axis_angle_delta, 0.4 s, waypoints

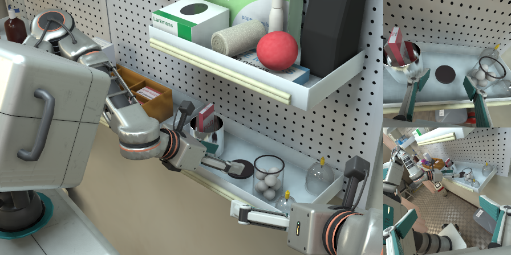R 378 -203 263, 24 83 -51, 86 -42 -28, 144. L 559 146 64, 81 -3 -58, -4 -100 0, 85. Camera -111 -641 878, 49 66 -58, 79 -61 -3

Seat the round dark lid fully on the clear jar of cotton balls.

right position: 0.0 0.0 0.0; gripper: 14.4
left position: 4.4 -0.1 -4.2; rotation: 0.03 0.47 0.88 0.9
